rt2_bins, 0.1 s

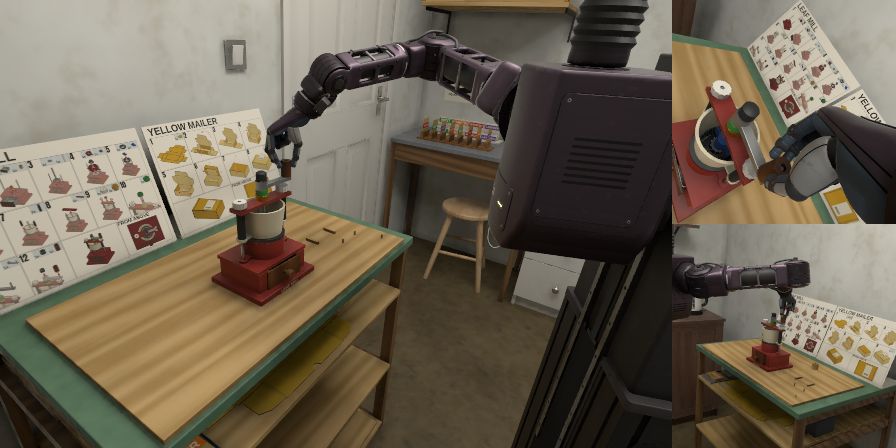R 516 -231 267, -4 -1 -100, 99 16 -4, 16, tips 11 21 105, 21 48 105, 4 51 106, -9 36 47, -18 36 43. Base. Camera 238 556 523, 18 -88 -43, -97 -22 5

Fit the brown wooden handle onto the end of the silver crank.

0 128 128 128 128 128 128 149 129 123 128 128 136 128 128 136 128 128 128 128 128 128 129 128 128 128
